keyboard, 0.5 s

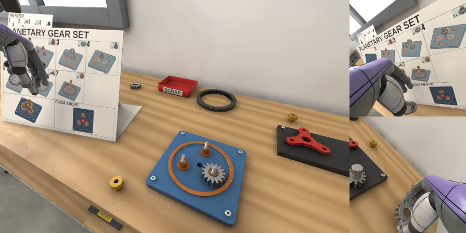R 569 291 208, 0 100 0, 17 0 98, 41, tips 15 18 124, 24 75 125, 6 74 125, -10 41 58. L -319 160 341, -1 100 0, 33 0 -94, 28, tips 15 -25 125, 24 -68 126, 6 -68 125, -10 -40 66. Base. Head 26 36. Camera 333, 0 59 80, 100 0 0

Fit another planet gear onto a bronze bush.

R> a88 r43 w4 q5 x15 ring 0 1 -2 L> x1
